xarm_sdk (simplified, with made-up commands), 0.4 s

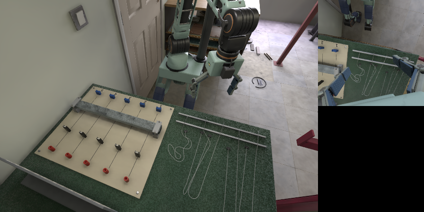R 404 240 178, 0 -2 -100, -45 89 -2, 138. Base. Camera 873 201 644, -58 -23 -78, -35 94 -2
arm.set_servo_cartesian([403.5, 240.3, 177.9, -178.9, -0.3, -153.4])
arm.set_gripper_position(850)
base.move(0.0, 0.0, 0.0)

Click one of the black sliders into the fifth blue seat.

arm.set_servo_cartesian([449.0, 202.1, 140.3, -179.9, -0.3, -145.5])
base.move(-0.1, 0.1, 0.0)
